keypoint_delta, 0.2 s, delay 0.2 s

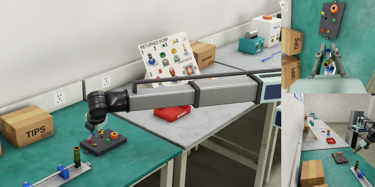R -166 799 1366, -13 81 57, 81 42 -42, 14. Base. Camera 949, 1 42 91, 100 -2 0

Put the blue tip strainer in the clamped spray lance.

R494499468481464527479460550 B500500500
